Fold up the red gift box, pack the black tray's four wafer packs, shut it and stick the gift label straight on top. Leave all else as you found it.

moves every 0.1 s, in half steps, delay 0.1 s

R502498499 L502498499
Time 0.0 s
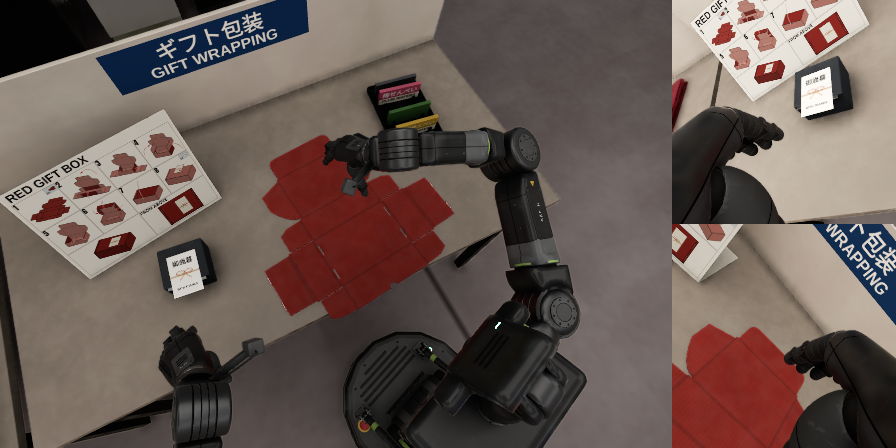C566 R505686361500600500430500571096t515488623i521606624m504606625r487607622l472604602e592671365 L438691266500600500570500429096t515512623i521394624m504394625r487393622l472396602e447684182

R504494499 L504492499
R504482499e501488497 L504482499e500496506
R506468498501500502500e504474492 L506468498501500502500e501486508
R505456496e505460490 L506458498e505476507
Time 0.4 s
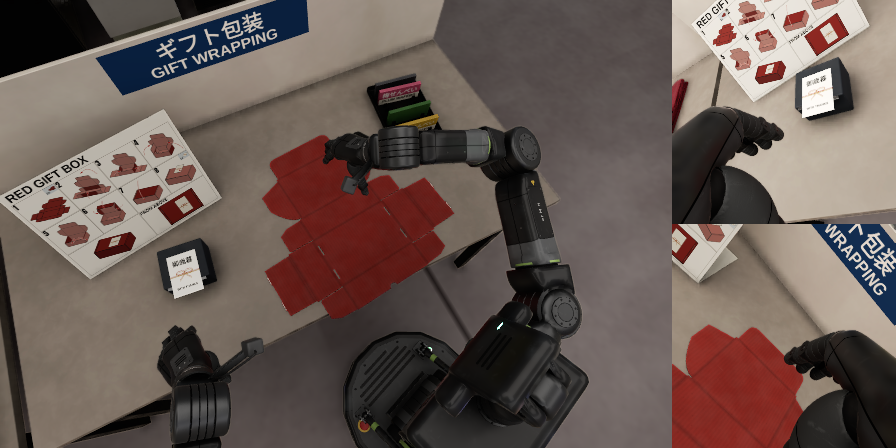C566 R505684361500600500430500571096t515488623i521606624m504606625r487607622l472604602e591670365 L438689266500600500570500429096t515512623i521394624m504394625r487393622l472396602e447684183

R506454498e504456488 L505454496e505468507
R502442499e502448487 L502442499e504462511
R502448499e502452487 L502446499e504462511
R502454499e502454489 L503454501e505464507
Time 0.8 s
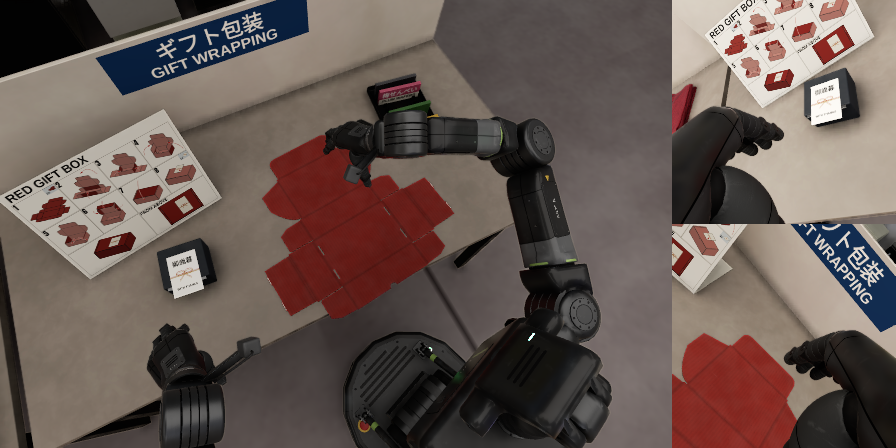C566 R505673361499600500430499571096t515488623i521606624m504606625r487607622l472604602e593660362 L439678265499600500570501429096t515512623i521394624m504394625r487393622l472396602e448677184

R503462501e505460490 L503460501e505466502
R503468501e504466492 L503466501e505472502
R502464499e504462492 L503462501e505468502
R502456499e503456490 L502458499e507462502
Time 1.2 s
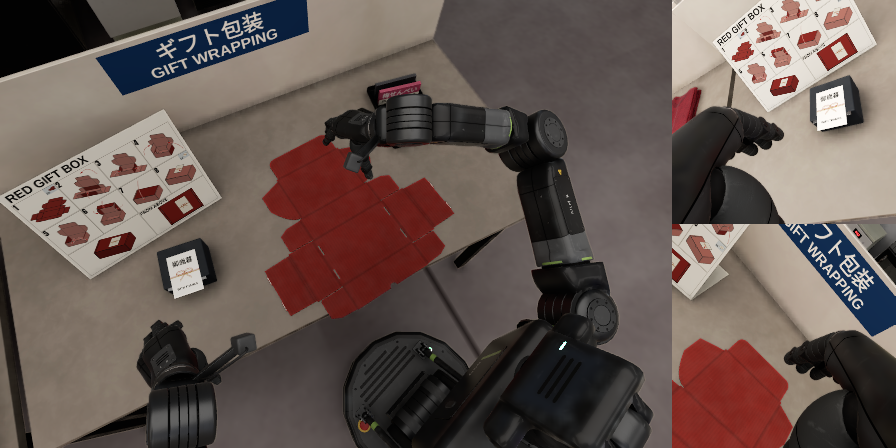C566 R505665361500600500430500571096t515488623i521606624m504606625r487607622l472604602e593651360 L439670266500600500570500429096t515512623i521394624m504394625r487393622l472396602e449670186

R502454499e503454490 L502454499e505462502
R503460501e502458493 L502458499e505466502
R503460501e502458493 L503460501e504466505
R503458501e502458493 L503458501e504464505
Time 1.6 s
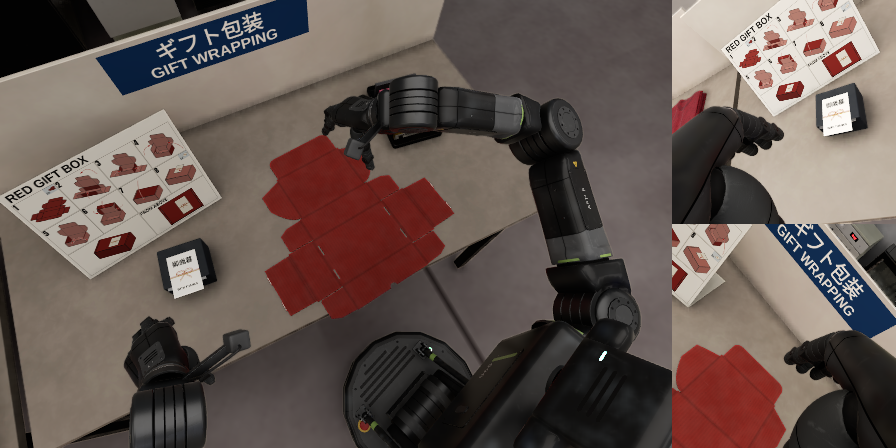C566 R505656361500600500430500571096t515488623i521606624m504606625r487607622l472604602e594641358 L439661266500600500570500429096t515512623i521394624m504394625r487393622l472396602e450662186

R503462501e500460494 L503460501e503466503
R502466499e501464496 L502464499e503470503
R502462499e501462496 L502462499e502470506
R502460499500500500500e501460496 L503462501e502468506
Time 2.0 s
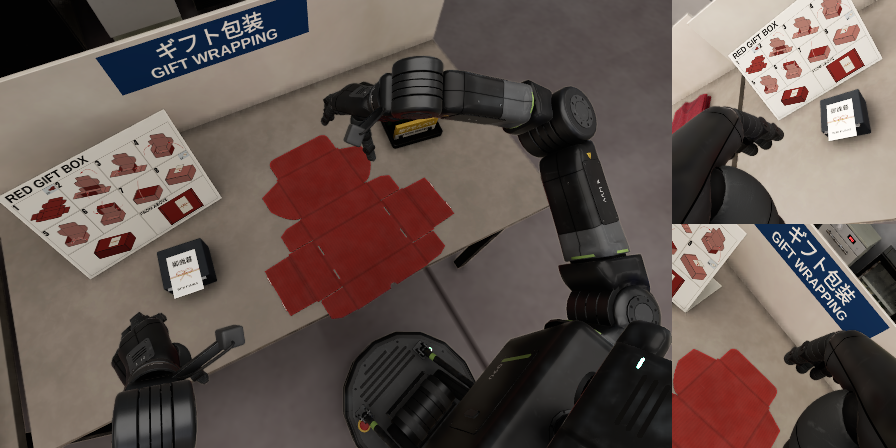C566 R505648361500600500430500571096t515488623i521606624m504606625r487607622l472604602e594633357 L438653266499600500570500429096t515512623i521394624m504394625r487393622l472396602e451655187

R503460501e499460496 L503460501500500500500e503468508
R503466501e501462497 L502464499e502470506
R502474499e502468499 L502474499e503478503
R504488499e503484501 L503486501e501492508
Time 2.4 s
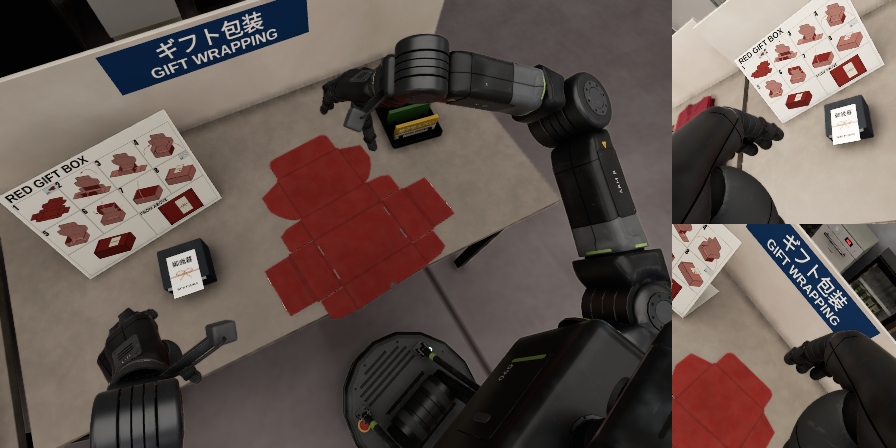C566 R505641361500600500430500571096t515488623i521606624m504606625r487607622l472604602e594624356 L438646266500600500570500429096t515512623i521394624m504394625r487393622l472396602e452648188

hold
hold
hold
hold
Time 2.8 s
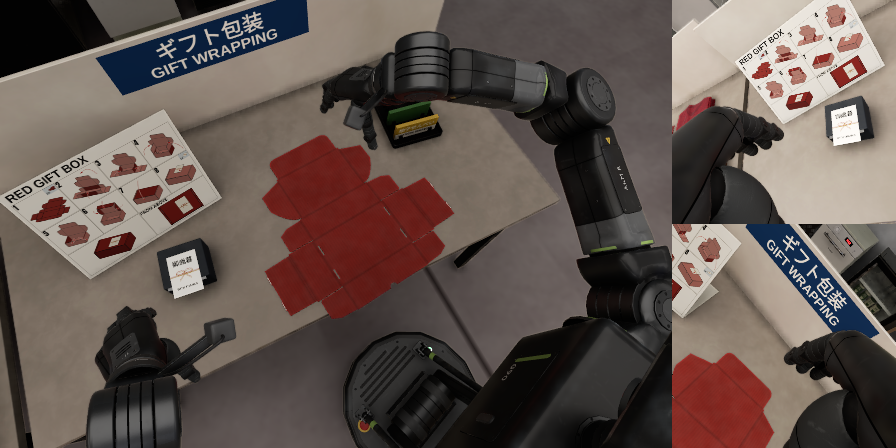C566 R505640362500600500430500571096t515488623i521606624m504606625r487607622l472604602e595623356 L438645266500600500570500429096t515512623i521394624m504394625r487393622l472396602e452647189

hold
R502496499 B499500495
B496502481
B493503464
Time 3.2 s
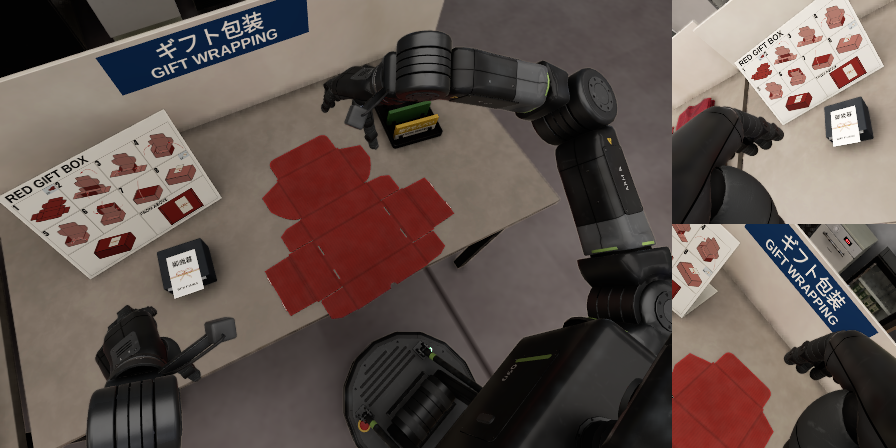C566 R506640362500600500430500572096t515488623i521606624m504606625r487607622l472604602e595622356 L438645267500600500569500428096t515512623i521394624m504394625r487393622l472396602e452647189

B490505448
B488506439
B486506434
B487505437
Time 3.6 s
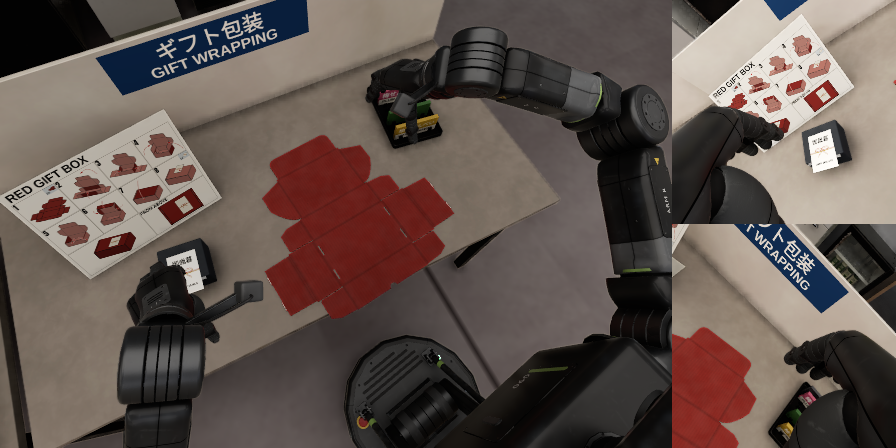C566 R528640366500600500443500582096t515488623i521606624m504606625r487607622l472604602e613622348 L447645284500600500557500418096t515512623i521394624m504394625r487393622l472396602e447647202

L502498499 B489505446
R501500502 B492504459
B495502476
hold
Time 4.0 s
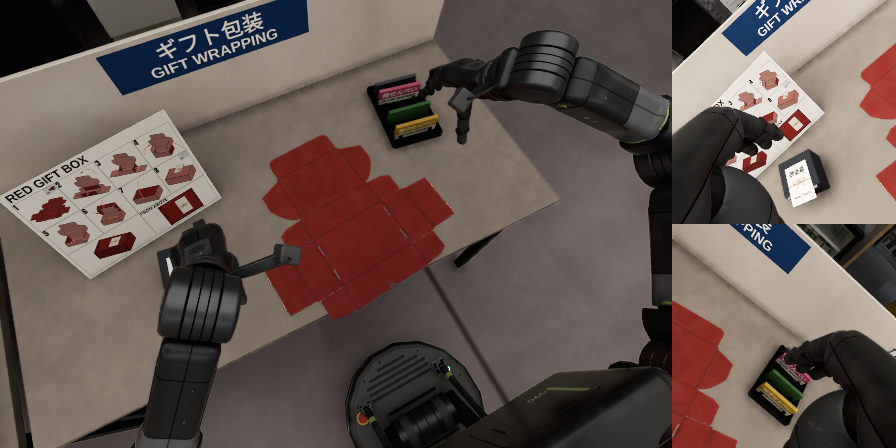C566 R550640367500600500455500589096t515488623i521606624m504606625r487607622l472604602e632622335 L457645297500600500544500410096t515512623i521394624m504394625r487393622l472396602e445647219

hold
hold
hold
hold
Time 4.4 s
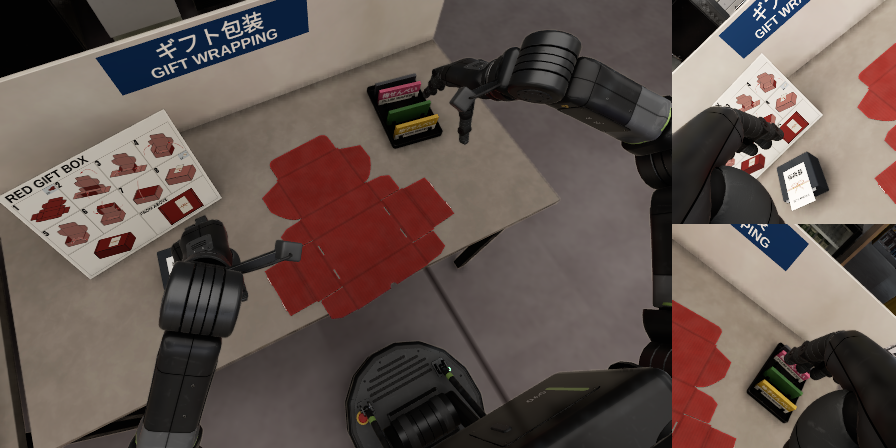C566 R550640368500600500456500590096t515488623i521606624m504606625r487607622l472604602e633622334 L457645298500600500544500410096t515512623i521394624m504394625r487393622l472396602e445647220

hold
Lt500503499i500496498m500499499
Lt499510495i500489494m500492496r500496498l500498499
Lt499517491i500483490m500488493r500492495l499493495
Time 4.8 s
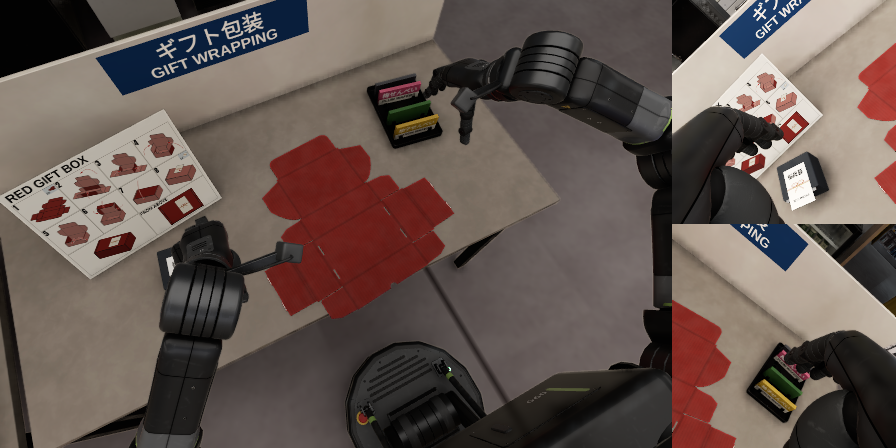C566 R550640367500600500456500590096t515488623i521606624m504606625r487607622l472604602e634622334 L457645298500600500544500410096t515514622i521394624m504393625r487393621l472396602e445647220

R502500499 Lt503519487i500479485m500481487r500483489l499487490
Lt500514488i500484487m500487489r500482486l499486488
Lt501508492i500491491m500491492r500487490l498486486
Lt499503496i500496495m500494495r500492494
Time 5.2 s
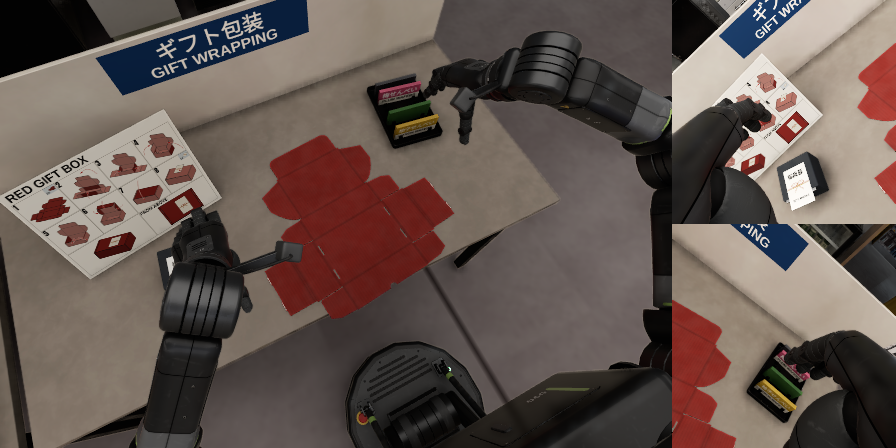C566 R550640367500600500456500590096t515488623i521606624m504606625r487607622l472604602e634623334 L457645298500600500544500410096t515536608i521371609m504373611r487373607l470379589e445647220

hold
Li500500499l500498498
Rt500497499i500504498m500501499 Lr500500499
Rt499490495i500512494m500508496r500504498l500502499
Rt500482489i500519488m500514491r500508495l499507495
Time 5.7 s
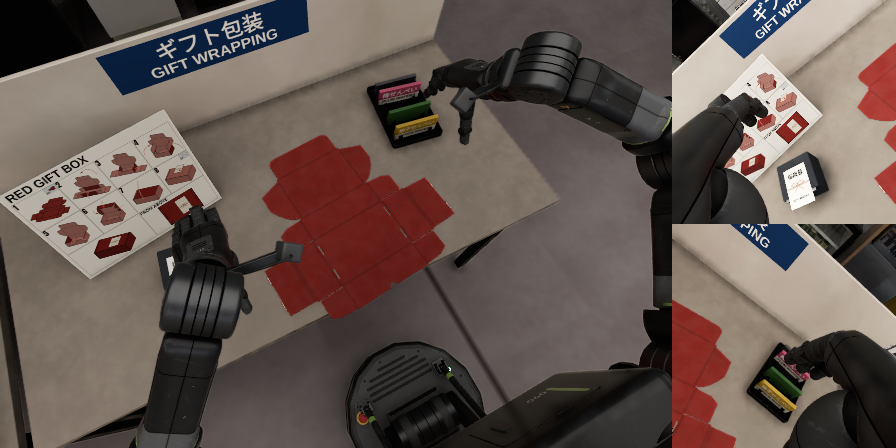C566 R550640367500600500456500590096t515486622i521607624m504607625r487607622l472604602e634623334 L457645298500600500544500410096t515536606i521370607m504369608r487369605l470376584e445647220

Rt500481486i500520486m500515489r500517488l499513490
Rt501486488i500514487m500515488r500519486l499514488
Rt501493493m500511491r500513490l498514486
Rt500497497r500507494
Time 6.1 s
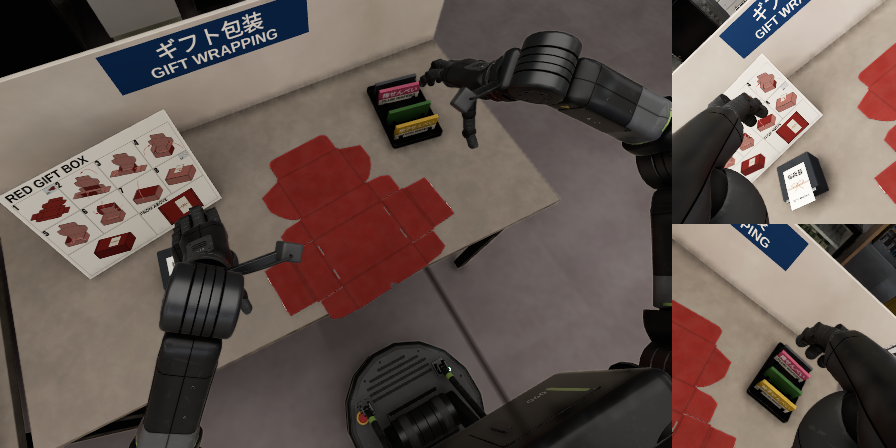C566 R550640367500600500456500590096t515466609i521627610m504624613r487623610l471616593e634623334 L457645298500600500544500410096t515536606i521370607m504369608r487369604l470376584e445647220

hold
Rl500502498
R501500497498500501500
R496504495495500504500
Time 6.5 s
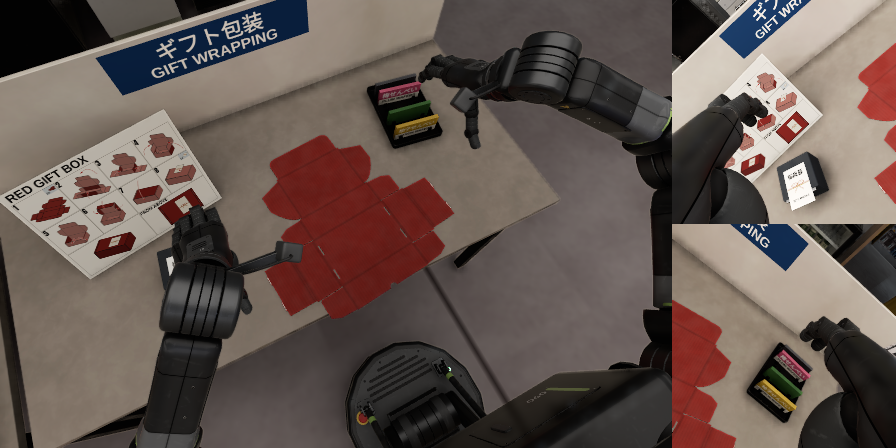C566 R550640367500600500456500590096t515463606i521630607m504630608r487630604l469625584e634623334 L457645298500600500544500410096t515536606i521370607m504369608r487369604l470376584e445647220

R490512491490498508500
R484520485483498512500e499510503
R472526476474498518500e501512502
R461530467466500525500e498522505
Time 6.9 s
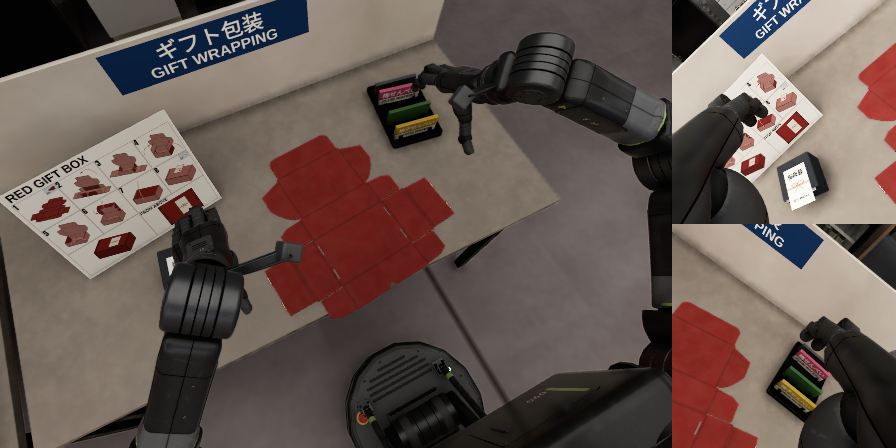C566 R545645364491599487454507589096t515463606i521630607m504630608r487630604l469625583e633625334 L457645298500600500544500410096t515536606i521370607m504369608r487369604l470376584e445647220

R448532457459504534500e498534507
R436528446447508542500e498540507 L502498499
R426522437436514546500e494542506
R423508432425520550500e496550506
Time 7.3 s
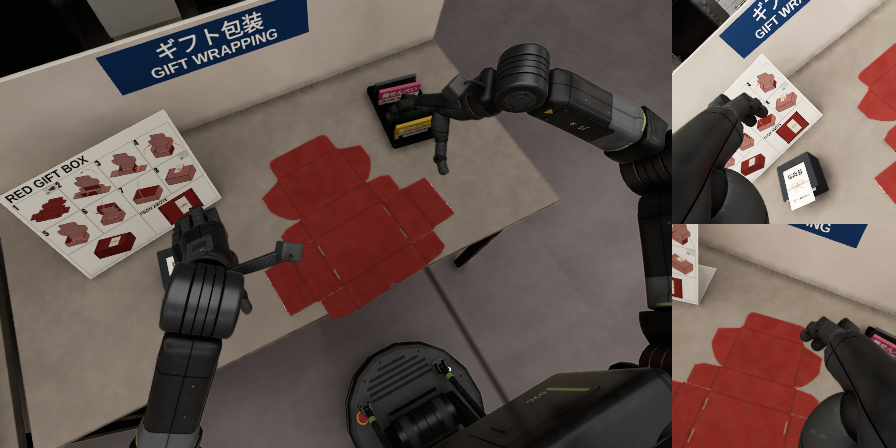C566 R533650354468585459454524586096t515463606i521630607m504630608r487630604l469625583e633630335 L457645298500600500544500410096t515536606i521370607m504369608r487369604l470376584e445647220

R424496436412524551500e496552506
R430482447399530551500e499558503
R438472463388536549500e496566501
R448460487378538544500e495570498
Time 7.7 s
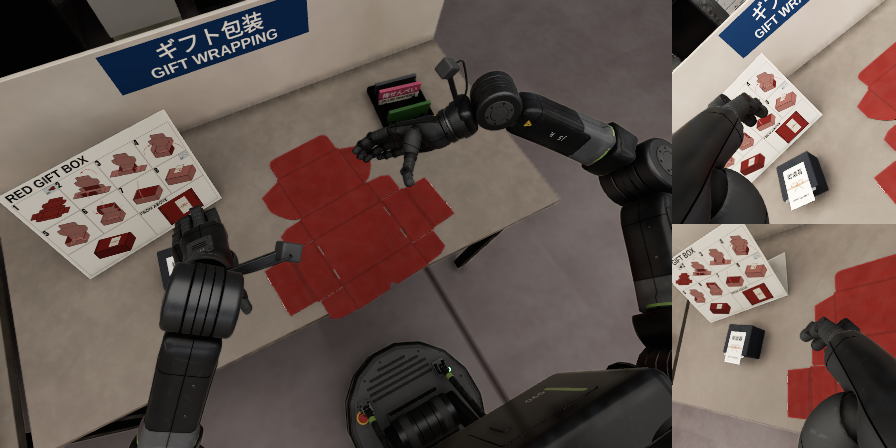C566 R514645340431518430454564561096t515463606i521630607m504630608r487630604l469625583e632644336 L457645298500600500544500410096t515536606i521370607m504369608r487369604l470376584e445647220

R459466517366540540500e498572494
R473476548358544536500e501570491
R488496579350546532500e506574487
R504528600344544528500e505576483
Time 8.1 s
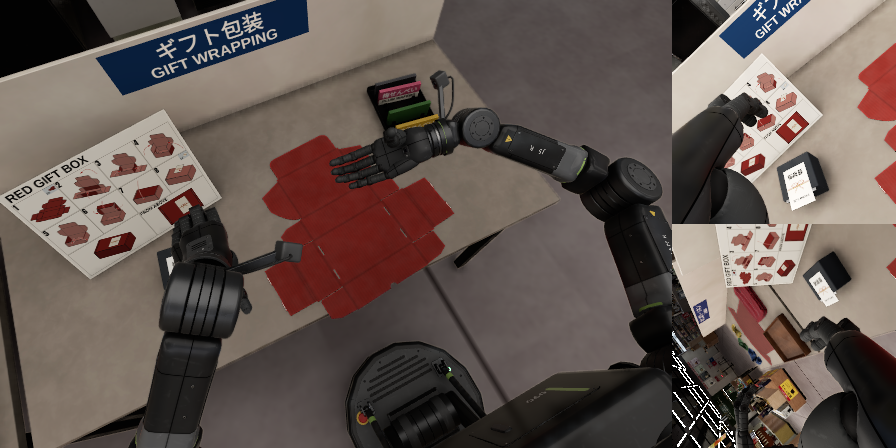C566 R506637350421443478443582496096t515463606i521630607m504630608r487630604l469625583e632659335 L457645298500600500544500410096t515536606i521370607m504369608r487369604l470376584e445647220

R518566617339544526500e505576479
R530606619339546524500e508572476
R541648609338546522500
R552682586342548521500
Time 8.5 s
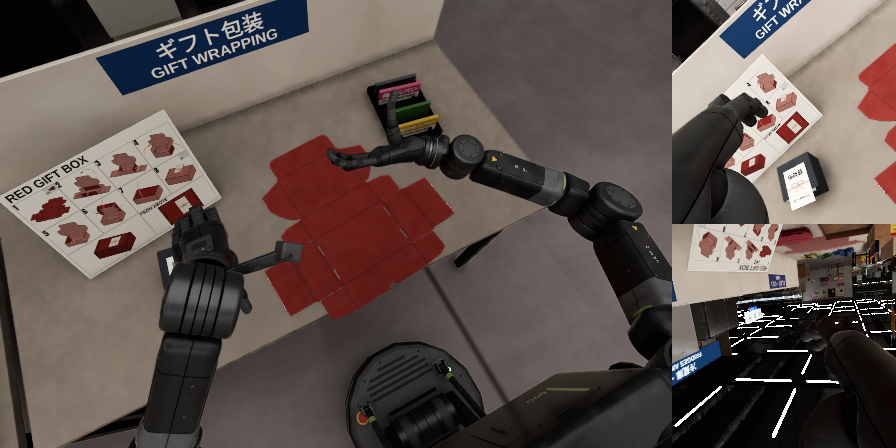C566 R511655375436453561424538448096t515463606i521630607m504630608r487630604l469625583e633670331 L457645298500600500544500410096t515536606i521370607m504369608r487369604l470376584e445647220

R559698558345552519500
R565692532358554519500
R567664516377556519500e505544473
R568634507395558514500e503530480
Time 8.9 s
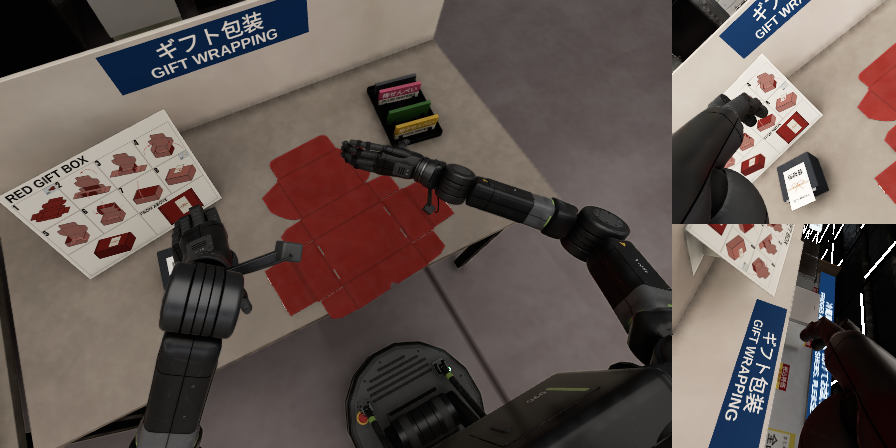C566 R524699388468536588406477475096t515463606i521630607m504630608r487630604l469625583e635684325 L457645298500600500544500410096t515536606i521370607m504369608r487369604l470376584e445647220

R573610503407560512500e503522484
R580596499415562511500e507520485
R582576496427558509500e510514488
R583564494435556508500e514512491
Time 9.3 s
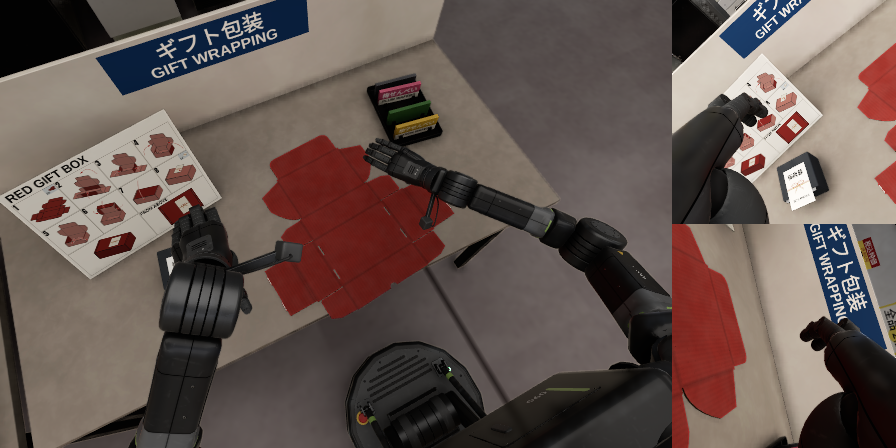C566 R541724387494584554411471536096t515463606i521630607m504630608r487630604l469625583e636690321 L457645298500600500544500410096t515536606i521370607m504369608r487369604l470376584e445647220

R575554490443550506500
R566544483449544506500
R553532481459538504500
R544526480467532501500
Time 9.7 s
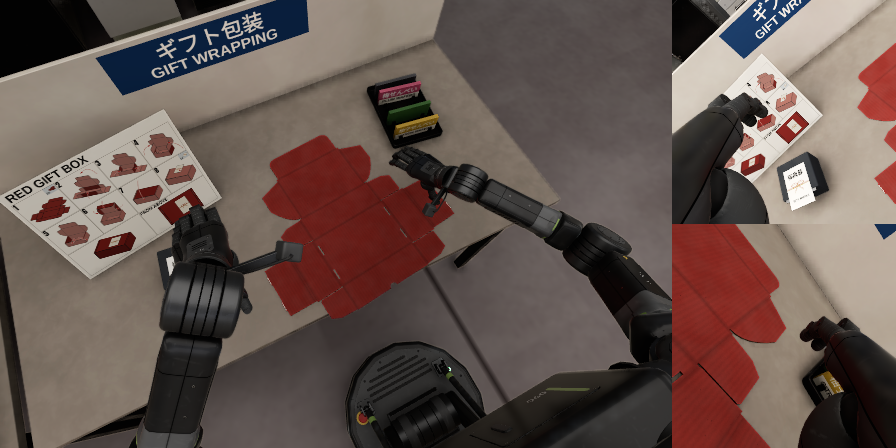C566 R556736383502599516432490573096t515463606i521630607m504630608r487630604l469625583e639692319 L457645298500600500544500410096t515536606i521370607m504369608r487369604l470376584e445647220

R533518484473524501500
R523510487481518500500
R514506493489510500500
R507502495496504499500
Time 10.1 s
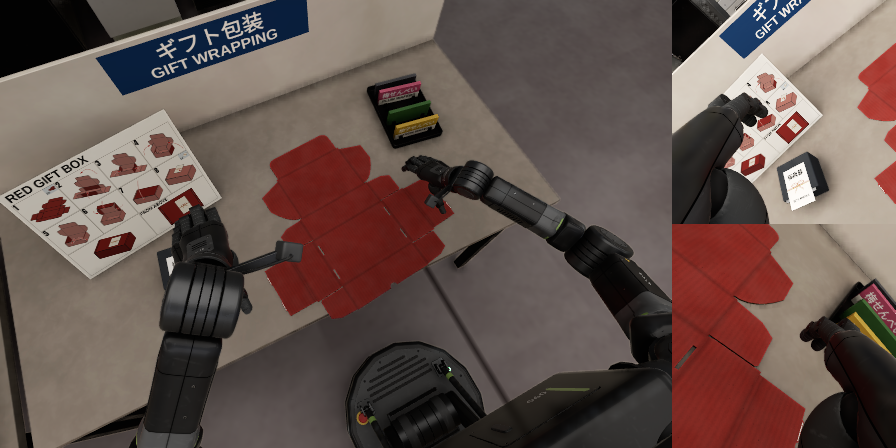C566 R562740379502600498446503584096t515463606i521630607m504630608r487630604l469625583e641693317 L457645298500600500544500410096t515536606i521370607m504369608r487369604l470376584e445647220

hold
hold
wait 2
R502496499
R504496499
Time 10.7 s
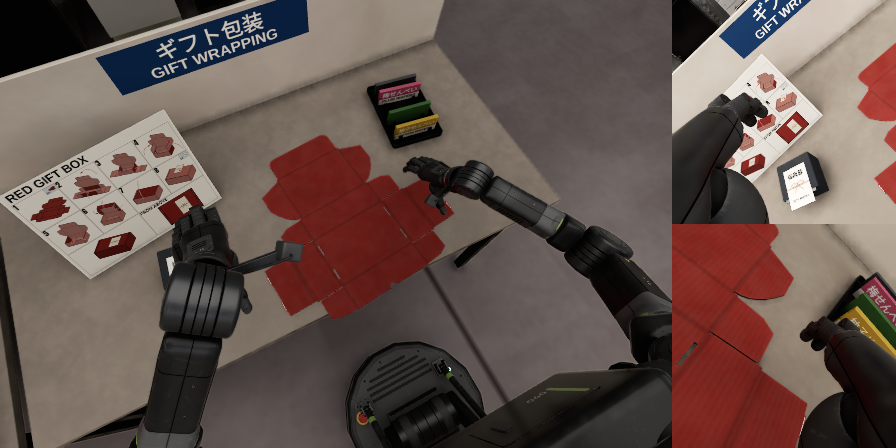C566 R563740379503600496446504584096t515463606i521630607m504630608r487630604l469625583e641693317 L457645298500600500544500410096t515536606i521370607m504369608r487369604l470376584e445647220

R504496499
hold
hold
R501500497 L505514502
R501502497 L506532506
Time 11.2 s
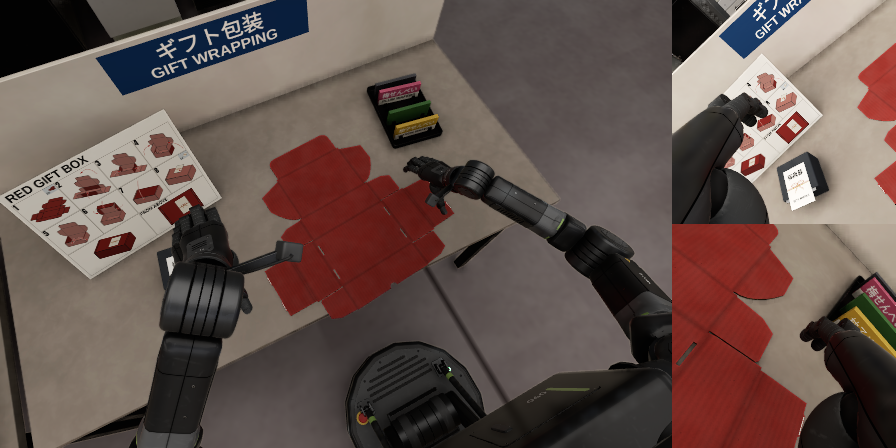C566 R563740379503600496446504584096t515463606i521630607m504630608r487630604l469625583e641693317 L457645298500600500544500410096t515536606i521370607m504369608r487369604l470376584e445647220

R502506499 L511560513500498500500
R502506499 L515582518500496500500
R502510499 L516600522497496499500
R499510498 L518608526497496499500
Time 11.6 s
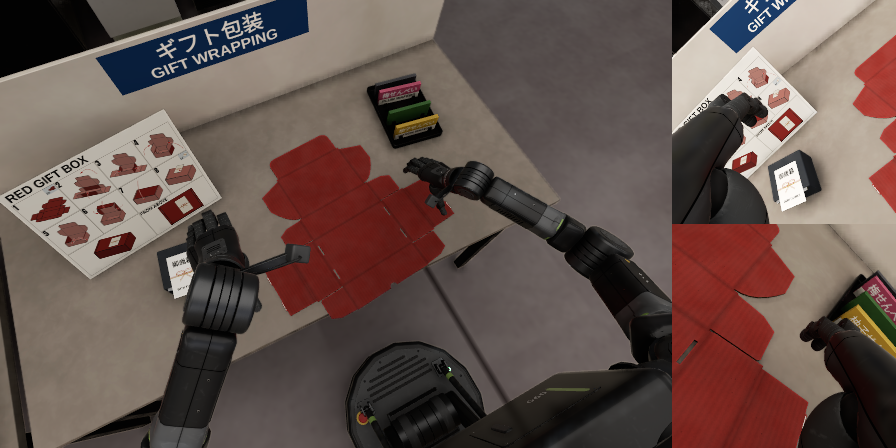C566 R563741379503600496446504584096t515463606i521630607m504630608r487630604l469625583e641694317 L459660301500600500546500411096t515536606i521370607m504369608r487369604l470376584e446655218

R501514497 L520616527
R502514499 L520616527500496500500
R502516499 L518614526
R500516500 L518614526500496500500e513542502
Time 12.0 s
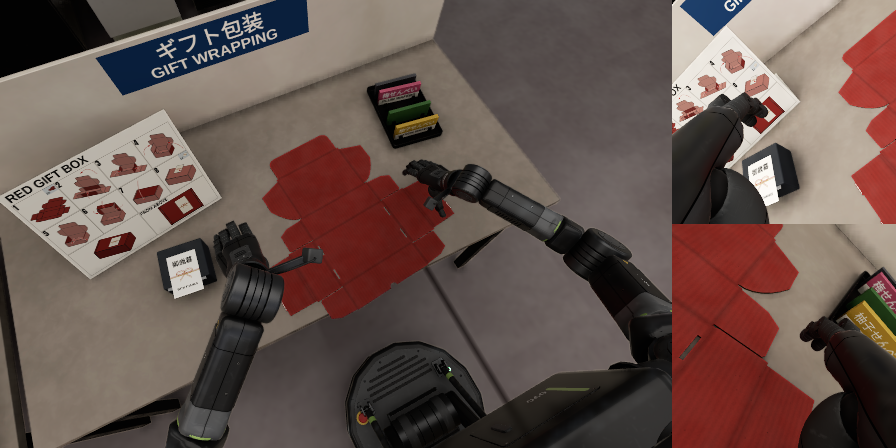C566 R563745379503600496446504584096t515463606i521630607m504630608r487630604l469625583e640695316 L463685307501600498548498412096t515536606i521370607m504369608r487369604l470376584e448666217

R501516497 L518614526499496498500
R501516497 L518614526499496498500
R502518499 L520614525500496500500
R502516499 L520616525500496500500
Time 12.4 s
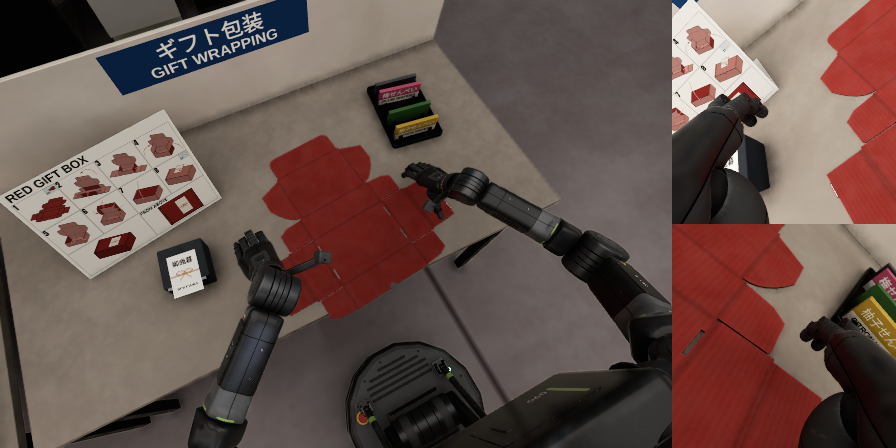C566 R563748379503600496446504584096t515463606i521630607m504630608r487630604l469625583e640695315 L466706312502600497550497413096t515536606i521370607m504369608r487369604l470376584e451673219

R502516499 L518614526500496500500
R501516497 L518610526500496500500
R501514497 L516604522500496500500e529540522
R501510497 L512596517
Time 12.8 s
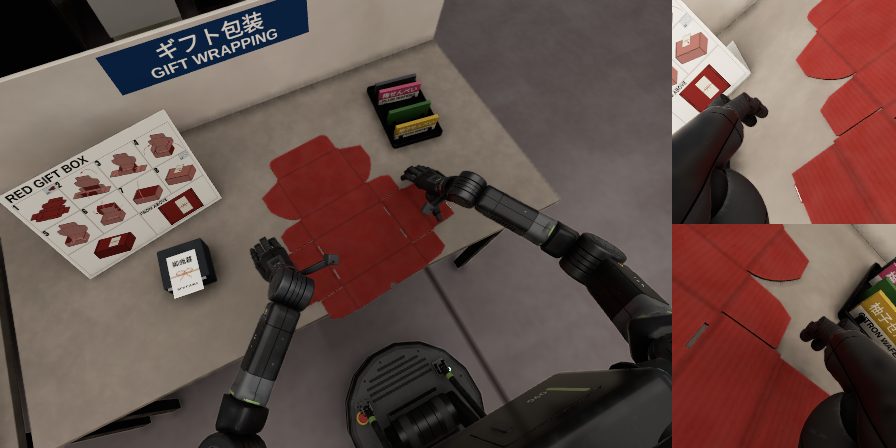C566 R563752379503600496446504584096t515463606i521630607m504630608r487630604l469625583e639697315 L469731318502600497552496415096t515536606i521370607m504369608r487369604l470376584e457684223

R500508500 L506580511501498502500
R500506500 L506568504
R501506497 L503552501
R501504497 L499540498
